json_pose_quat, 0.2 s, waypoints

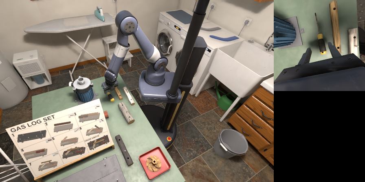R 407 86 880, 19 -25 -95, -82 -58 -1, 60. Base. Camera 197 848 1724, 0 -68 -74, -100 -4 5
{"arm": {"position": [0.407, 0.086, 0.880], "rotation": [0.069, 0.877, -0.455, 0.142], "gripper": 0.060}, "base": [0.000, 0.000, 0.000]}

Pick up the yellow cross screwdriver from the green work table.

{"arm": {"position": [0.399, 0.086, 0.864], "rotation": [0.074, 0.867, -0.473, 0.136]}}
